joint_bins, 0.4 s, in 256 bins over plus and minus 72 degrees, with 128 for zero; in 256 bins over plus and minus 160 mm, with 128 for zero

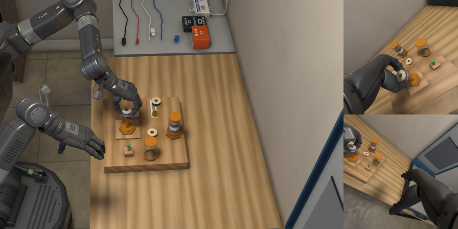R joints 135 59 -80 109 -85 93 -137, 461 -242 307, 0 0 -100, 98 17 0, 96, tips 15 -12 123, 21 106 124, 4 106 125, -13 107 122, -28 104 102. L joints 130 25 -105 102 78 -77 85, 547 53 158, 0 0 -100, -100 -10 0, 28, tips 15 -25 124, 23 -67 125, 6 -69 125, -10 -41 57, -21 -40 52. Torso joints 168. Camera 747 -1055 1467, -2 65 -76, 99 10 5

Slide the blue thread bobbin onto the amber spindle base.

128 128 128 128 128 128 128 255 128 128 128 128 128 128 128 128 128 128 128 128 128 128 128 127 129 128 129 127 129 128 37 128 128 128 128 128 128 128 128 128 127 127 127 128 127 127 128
